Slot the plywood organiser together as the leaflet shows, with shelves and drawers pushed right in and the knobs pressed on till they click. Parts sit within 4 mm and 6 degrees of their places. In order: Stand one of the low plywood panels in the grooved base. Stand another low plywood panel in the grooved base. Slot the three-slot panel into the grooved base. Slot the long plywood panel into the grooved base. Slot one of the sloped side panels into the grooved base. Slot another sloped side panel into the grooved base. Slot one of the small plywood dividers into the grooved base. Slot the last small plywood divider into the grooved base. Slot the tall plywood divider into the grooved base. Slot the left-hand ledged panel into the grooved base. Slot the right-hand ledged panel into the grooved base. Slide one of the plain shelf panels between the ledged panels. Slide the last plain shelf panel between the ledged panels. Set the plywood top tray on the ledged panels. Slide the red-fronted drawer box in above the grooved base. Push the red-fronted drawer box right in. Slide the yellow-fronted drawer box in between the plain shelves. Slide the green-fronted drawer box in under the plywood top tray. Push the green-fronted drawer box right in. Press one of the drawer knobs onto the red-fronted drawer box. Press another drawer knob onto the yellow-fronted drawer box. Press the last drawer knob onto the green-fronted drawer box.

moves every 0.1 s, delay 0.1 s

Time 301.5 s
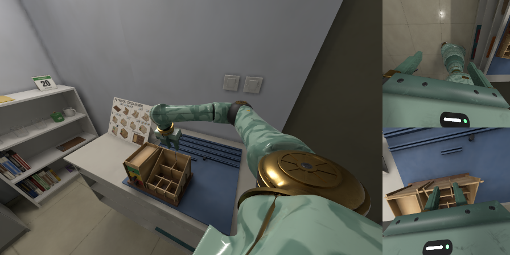C533 R479609372513597519593495464032e543551352 L394551240499600500563500578110e394501167 E449533

R545520522483501507500
R544523520483501508500
R543526519483502508500
R543529518483502509500
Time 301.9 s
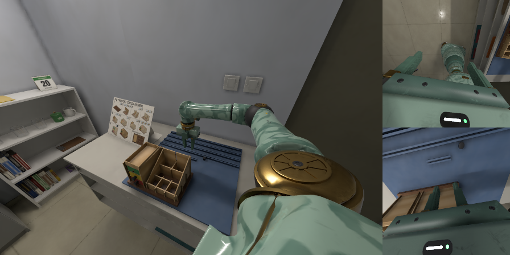C533 R498618381503600494593495463032e558552349 L394551240499600500563500578110e394501167 E449533

R540532516483502509500
R535536513485502508500
R529539510487501507500
R517535505493501505500
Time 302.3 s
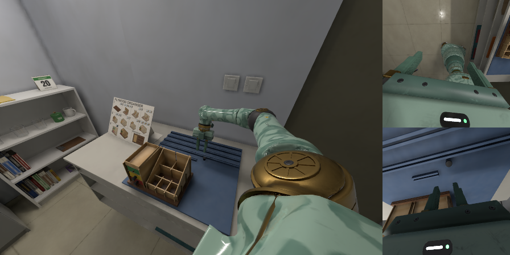C533 R515632388490595469592497461032e559557348 L394551240499600500563500578110e394501167 E449533

R508527502497500502500
R503515500
hold
R500500500
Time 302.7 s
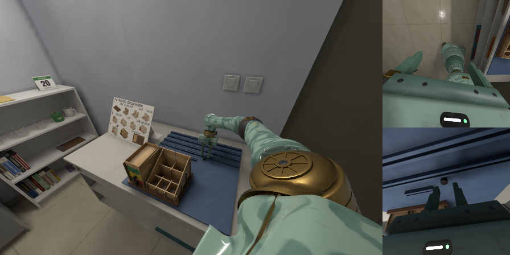C533 R520643389485591462592498461032e552565348 L394551240499600500563500578110e394501167 E449533

hold
hold
hold
R499505500
R498510500500500499500
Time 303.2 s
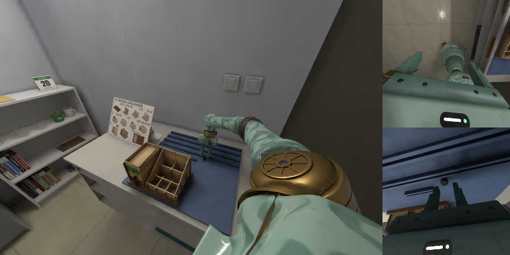C533 R520643389486592462592498461032e552565348 L394551240499600500563500578110e394501167 E449533

R498512500
R500511500
R500507500
hold
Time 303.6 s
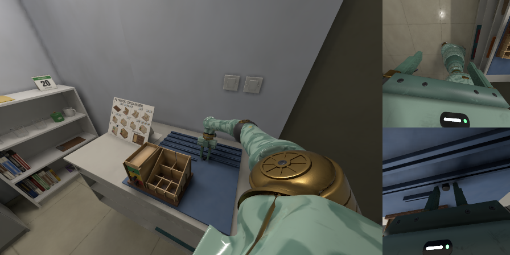C533 R520648389487591462592497461032e548568348 L394551240499600500563500578110e394501167 E449533

hold
R500499500501500500468
hold
R501500499
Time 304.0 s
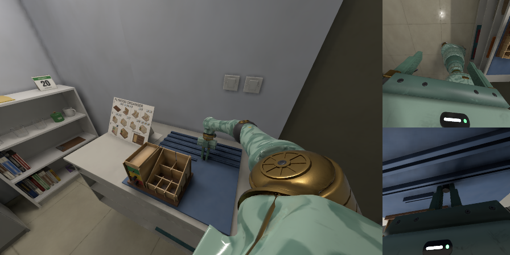C533 R519649389487592463592498461017e548568348 L394551240499600500563500578110e394501167 E449533

hold
hold
R500499500
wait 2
R500489500
R497478500
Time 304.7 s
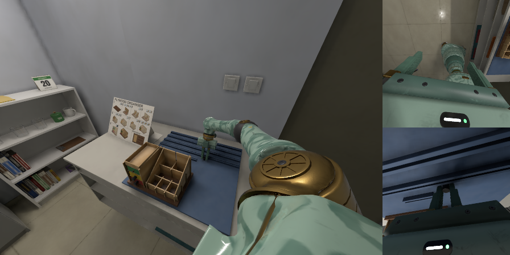C533 R520649389487592463592498461017e549568348 L394551240499600500563500578110e394501167 E449533

R488468499504499497500
R476464498508499494500
R464464496512498492500e505477504
R458468494514498491500
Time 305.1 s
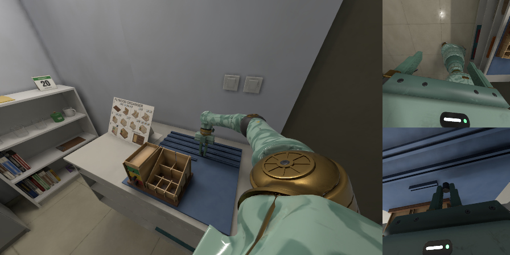C533 R516639389490594467592497461017e554561348 L394551240499600500563500578110e394501167 E449533

R456471492515497490500
R455472490515497489500
R454473488516498489500
R455474486516498489500
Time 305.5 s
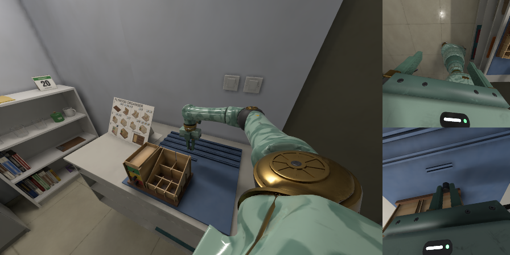C533 R498626387504599487593492464017e550555351 L394551240499600500563500578110e394501167 E449533

R455474483516498489500
R455474480516498490500
R457475477516498490500
R459476474516498490500
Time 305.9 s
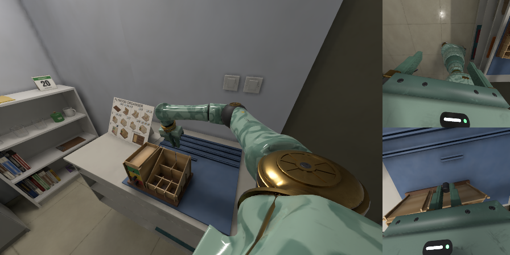C533 R479615382519598511592486464017e534552353 L394551240499600500563500578110e394501167 E449533

R460478471516499490500
R461479468516499491500
R463482464516499492500
R464486461516499493500
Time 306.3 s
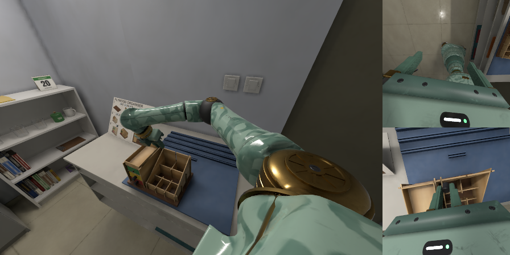C533 R459604369533587536591481462017e513546350 L394551240499600500563500578110e394501167 E449533

R466494459517499494500
R468502459518498495500
R469512460519498496500
R471521463519498498500
